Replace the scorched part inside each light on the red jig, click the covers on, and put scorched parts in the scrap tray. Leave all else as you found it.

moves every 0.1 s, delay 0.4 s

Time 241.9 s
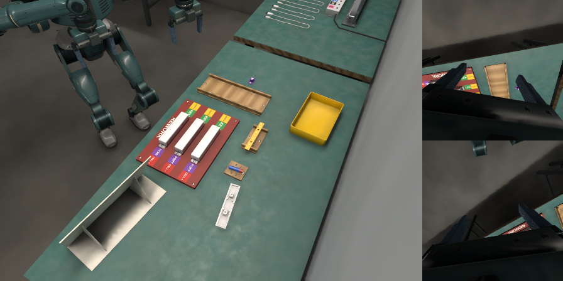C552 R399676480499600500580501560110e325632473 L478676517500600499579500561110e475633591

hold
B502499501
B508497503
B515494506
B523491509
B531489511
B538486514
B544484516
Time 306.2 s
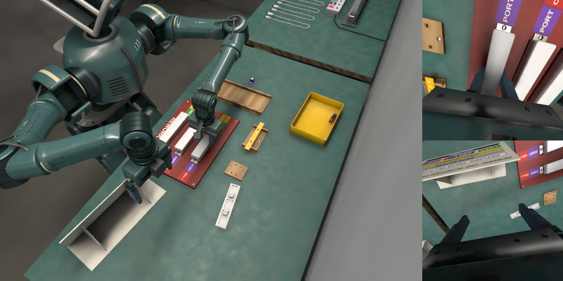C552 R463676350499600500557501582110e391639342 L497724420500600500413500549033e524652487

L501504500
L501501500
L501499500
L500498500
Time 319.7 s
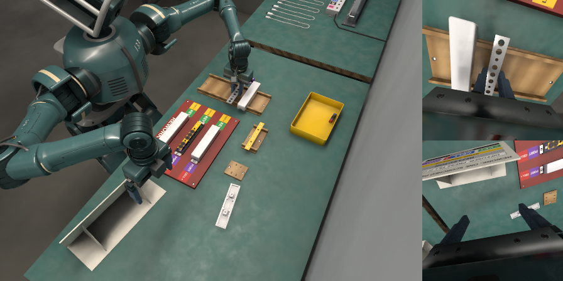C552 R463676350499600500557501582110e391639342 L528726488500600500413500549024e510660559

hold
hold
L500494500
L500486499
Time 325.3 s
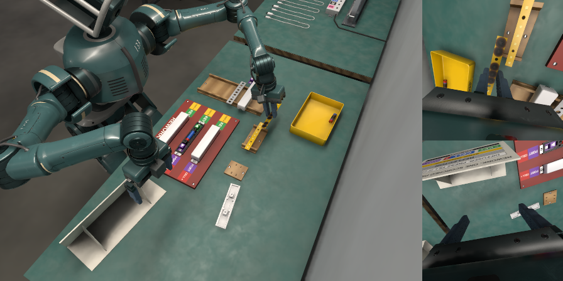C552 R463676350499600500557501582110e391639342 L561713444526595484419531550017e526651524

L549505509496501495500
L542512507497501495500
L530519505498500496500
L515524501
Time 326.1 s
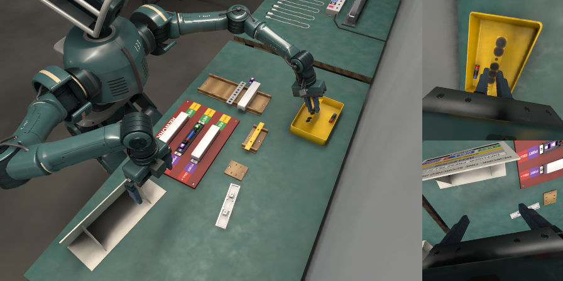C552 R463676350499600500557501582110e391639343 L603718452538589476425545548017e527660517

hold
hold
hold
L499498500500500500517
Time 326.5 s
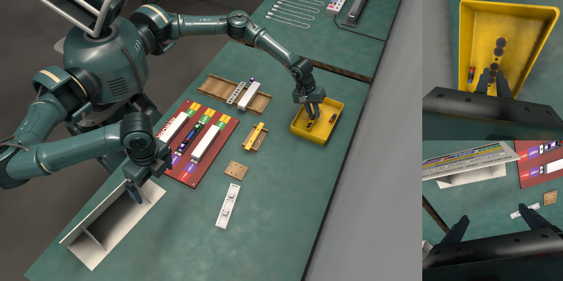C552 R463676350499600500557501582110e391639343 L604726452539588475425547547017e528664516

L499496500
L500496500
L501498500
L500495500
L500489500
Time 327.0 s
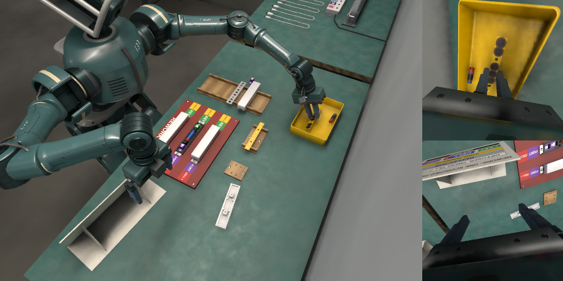C552 R463676350499600500557501582110e391639343 L604726452539588475425547547019e528664516

L500479500
L498473499
L488478495501500502500
L476488491503499505500e499487501
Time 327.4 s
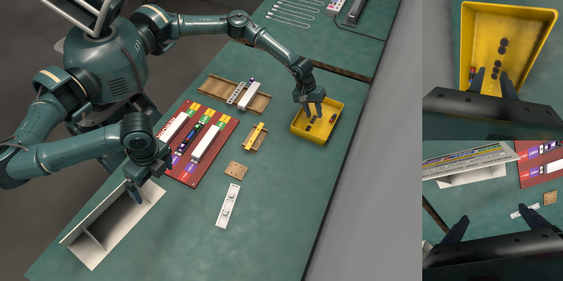C552 R463676350499600500557501582110e391639343 L604724452539589475425547547034e528663516

L464496487505499507500e499486499
L455498482505499509500
L450500481506499510500
L450501481506499510500
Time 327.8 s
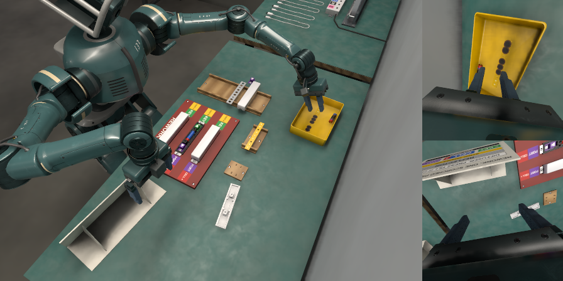C552 R463676350499600500557501582110e391639343 L602714451538589475425546548034e527658517

L449501481506499510500
L449500481505499510500
L449501481505499510500
L450502481506499510500
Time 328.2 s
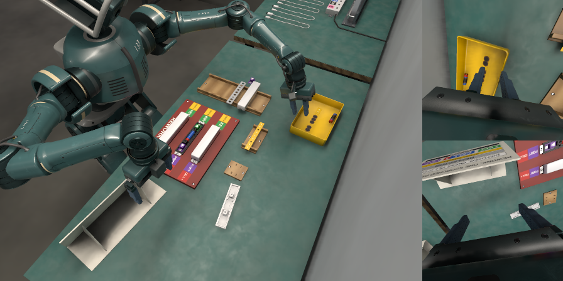C552 R463676350499600500557501582110e391639342 L583713445528595483419532549034e527653516

L453506482506499509500
L458510484505499509500
L471513489504499507500
L485513494502499504500e499501491
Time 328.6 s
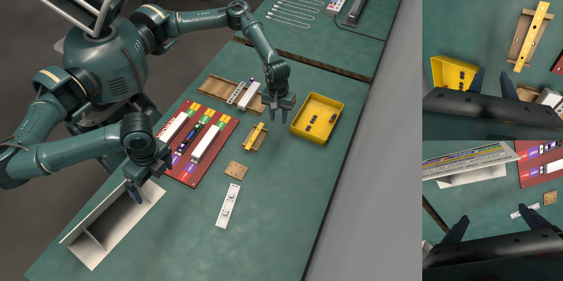C552 R463676350499600500557501582110e391639342 L564713437515598490415518550034e527651511

L495509499501500502500e500502495
L499503500500500501500e500501500
hold
hold
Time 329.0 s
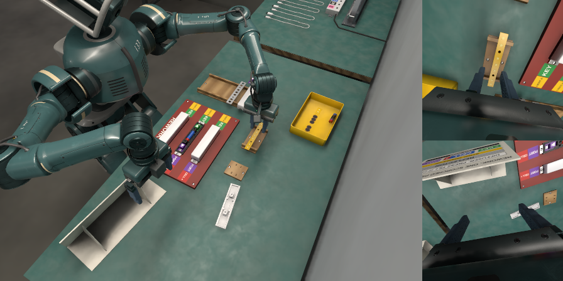C552 R463676350499600500557501582110e391639342 L544717430502600499413502549034e527652503

L501506500
L501513500
L500517500
L500515500
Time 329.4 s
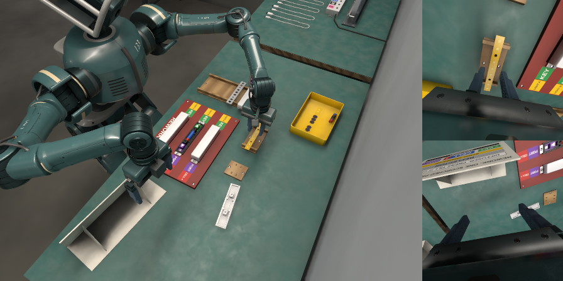C552 R463676350499600500557501582110e391639342 L542720429500600500413500549034e527653502

L500509500
hold
hold
L500500500500501500479
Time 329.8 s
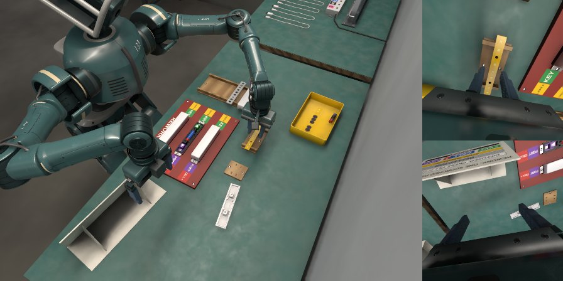C552 R463676350499600500557501582110e391639342 L543724429500600500413500549034e527655501

hold
hold
hold
hold
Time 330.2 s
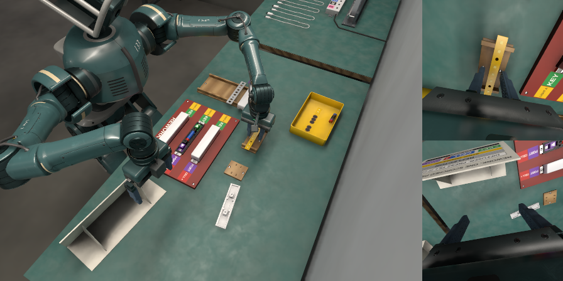C552 R463676350499600500557501582110e391639342 L543726429500600500413500549034e527656501

hold
L500498500500500500495
L500492500
L498484500
L491477500
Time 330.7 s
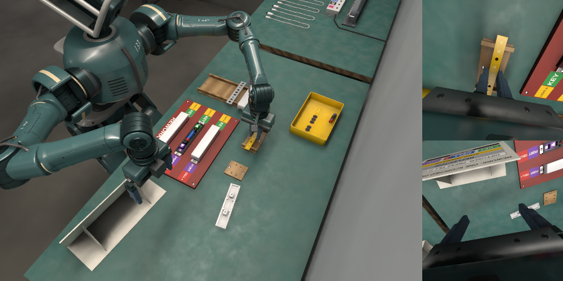C552 R463676350499600500557501582110e391639342 L543726429500600500413500550017e527656501

L481474500
L466478500
L455486499
L450493499
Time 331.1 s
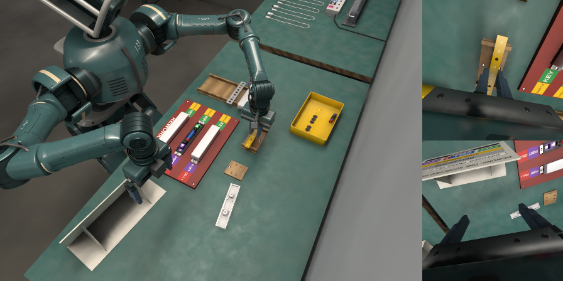C552 R463676350499600500557501582110e391639342 L542722429500600500413500550017e527654501

L448498499e498491495
L447500499
L448500499
L448500499
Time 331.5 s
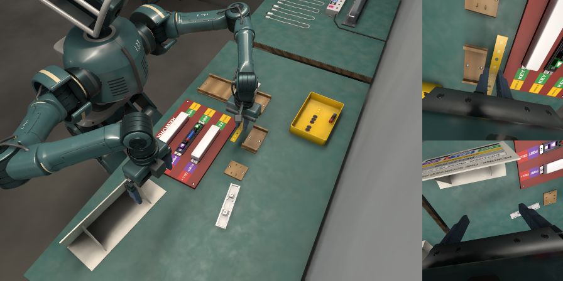C552 R463676350499600500557501582110e391639342 L526714429500600500413500549017e526649503

L449502499
L452506499
L457509500
L471512500
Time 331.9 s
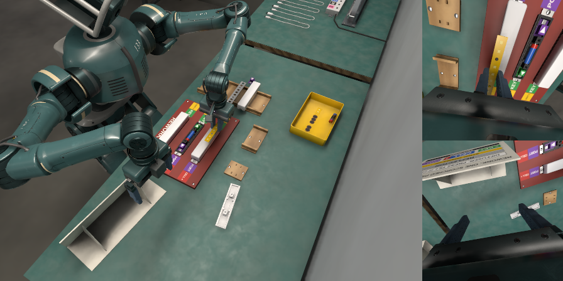C552 R463676350499600500557501582110e391639342 L503713429500600500413500550017e525646500

L485513500e497502489
L494509500
hold
hold
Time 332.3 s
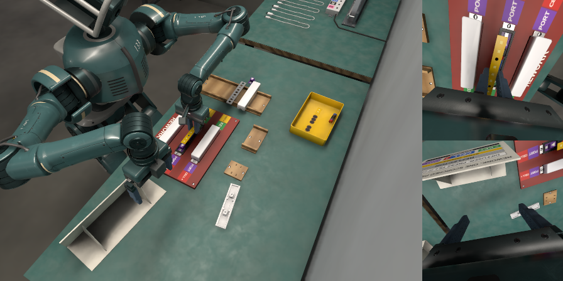C552 R463676350499600500557501582110e391639342 L483716429500600500413500550017e523645491

hold
L501503500500499500500
L501505500
L501506499
L500507499
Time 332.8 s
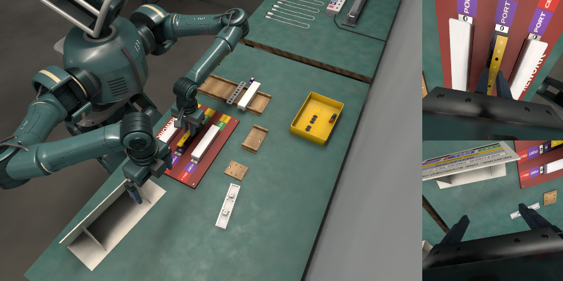C552 R463676350499600500557501582110e391639343 L481719429500600500413500550017e523646488

L500507500
L500506501
L500504500
hold
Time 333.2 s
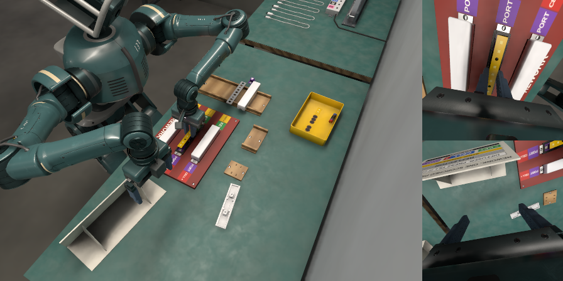C552 R463676350499600500557501582110e391639343 L481721428500600500413500549017e523647488

L500500500
hold
L500500500500500500523
hold
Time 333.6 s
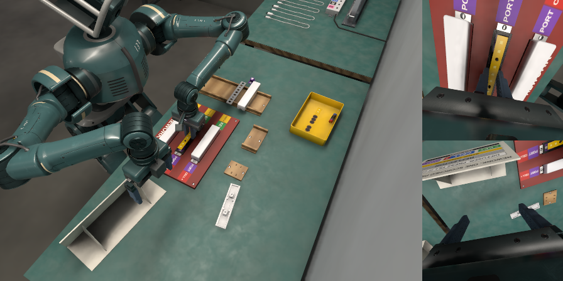C552 R463676350499600500557501582110e391639343 L481724428500600500413500549017e523648487

hold
hold
L500499500
L500492500
L501484502
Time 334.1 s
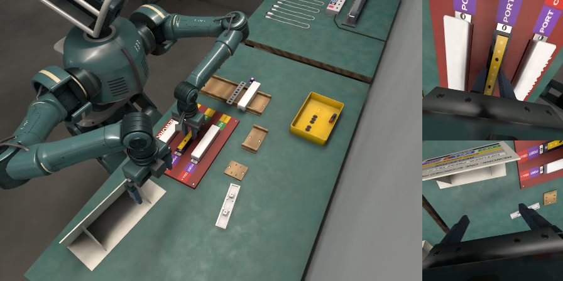C552 R463676350499600500557501582110e391639343 L481724428500600500413500549031e523648487

L508480510
L516480519
L524484530
L529492538
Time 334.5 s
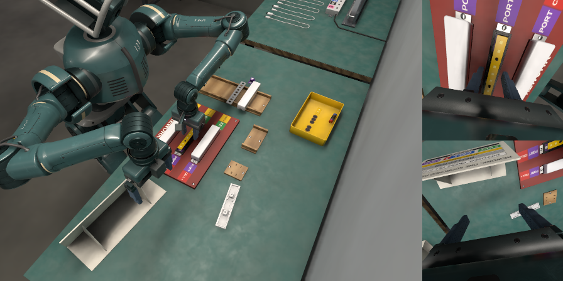C552 R463676350499600500557501582110e391639343 L481722428500600500413500549040e523648488

L533497542
L533499542e498503557
L533500541e494504556
L533500541e490508554
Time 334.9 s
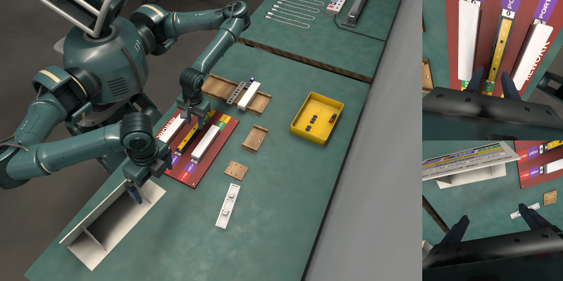C552 R463676350499600500557501582110e391639342 L488714436500600500413500549040e525644500

L533501542e486510553
L533501542
L533500541
L533502542
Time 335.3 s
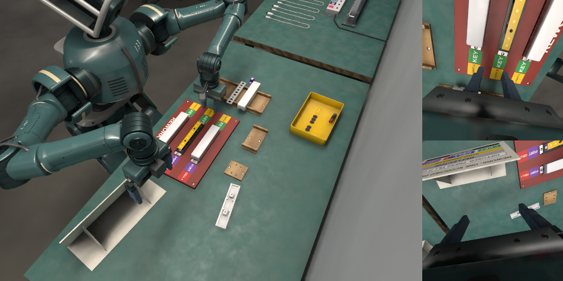C552 R463676350499600500557500582110e391639342 L502713454500600500413500549040e525646525

L531507539
L527513534
L518516522
L509516511
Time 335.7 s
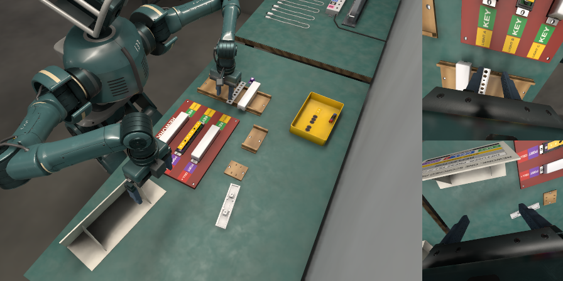C552 R463676350499600500557501582110e391639342 L517714473500600500413500549040e517651548

L503510503
hold
hold
hold
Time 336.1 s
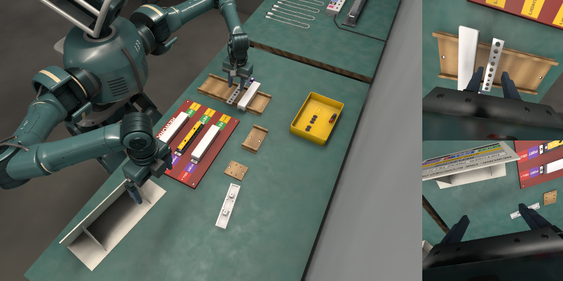C552 R463676350499600500557501582110e391639342 L528718487499600500413500549040e510657559

hold
hold
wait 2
L500506499500501500500
L499511499
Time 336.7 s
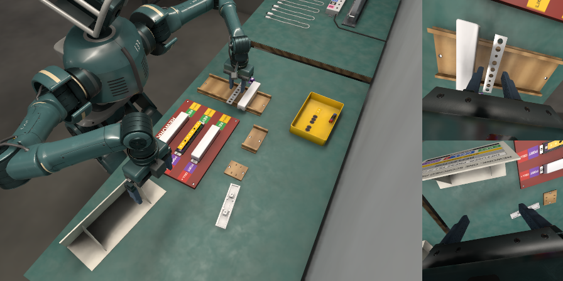C552 R463676350499600500557501582110e391639343 L529721488500600500413500549040e510658560

L499513500
L500511500
L500507500
hold
hold
